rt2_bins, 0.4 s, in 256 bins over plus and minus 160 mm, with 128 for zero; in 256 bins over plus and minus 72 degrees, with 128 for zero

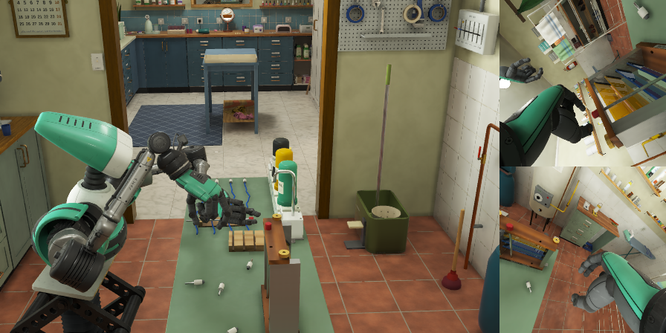R 472 -358 403, 0 0 -100, 98 -18 0, 44, tips 15 17 124, 24 76 125, 7 76 125, -10 40 66, -21 39 60. L 570 -106 286, 98 -17 -13, 17 99 0, 17, tips 15 -24 124, 16 -68 125, 6 -44 67, -10 -41 60, -22 -40 54. Base. Camera 629 -1471 984, -5 93 -37, 100 5 -1

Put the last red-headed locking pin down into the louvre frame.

0 128 128 127 128 128 128 139 128 128 128 128 128 128 128 128 128 128 128 128 128 128 128 97 189 106 129 152 132 213 128 127 128 128 128 128 128 127 130 128 128 132 129 129 132 128 128 128
